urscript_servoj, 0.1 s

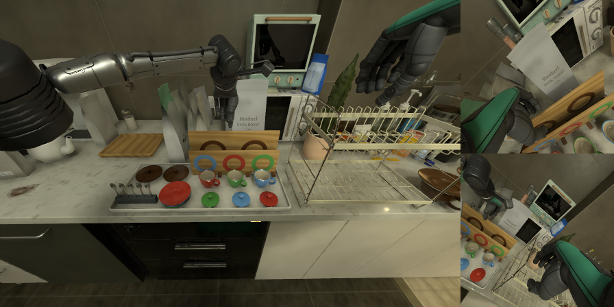R joints 85 55 -23 122 71 -115 43, 420 -252 402, 17 0 -98, 98 1 17, 32, tips 15 23 124, 21 70 125, 4 70 125, -13 71 122, -28 73 109. L joints 118 13 -101 68 81 -72 58, 635 -1 253, 0 1 -100, -100 0 0, 32, tips 15 -24 124, 21 -70 125, 4 -70 125, -12 -71 122, -28 -73 109. Torso joints 262. Base. Head 0 30. Camera 138 -1 471, 81 0 -59, 0 -100 0
servoj([1.4829, 0.9649, -0.4087, 2.1251, 1.2318, -2.0148, 0.7555]) # right
rq_move(171) # right
set_thumb([0.015, 0.023, 0.124]) # right
set_index([0.021, 0.070, 0.125]) # right
set_middle([0.004, 0.070, 0.125]) # right
set_ring([-0.013, 0.071, 0.122]) # right
set_little([-0.028, 0.073, 0.109]) # right
servoj([2.0510, 0.2302, -1.7589, 1.1894, 1.4074, -1.2530, 1.0064]) # left
rq_move(171) # left
set_thumb([0.015, -0.024, 0.124]) # left
set_index([0.021, -0.070, 0.125]) # left
set_middle([0.004, -0.070, 0.125]) # left
set_ring([-0.012, -0.071, 0.122]) # left
set_little([-0.028, -0.073, 0.109]) # left
set_torso([0.262])
set_base([0.000, 0.000, 0.0000])
set_head([0.0009, 0.5193])

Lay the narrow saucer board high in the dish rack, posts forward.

servoj([1.4828, 0.9646, -0.4082, 2.1255, 1.2327, -2.0149, 0.7565]) # right
rq_move(170) # right
set_middle([0.004, 0.071, 0.125]) # right
set_little([-0.027, 0.073, 0.109]) # right
servoj([2.0425, 0.2125, -1.7565, 1.1627, 1.4051, -1.2478, 1.0064]) # left
rq_move(170) # left
set_thumb([0.015, -0.023, 0.125]) # left
set_index([0.021, -0.070, 0.126]) # left
set_middle([0.004, -0.071, 0.125]) # left
set_ring([-0.012, -0.072, 0.122]) # left
set_base([0.000, 0.000, -0.0001])
set_head([0.0018, 0.5205])
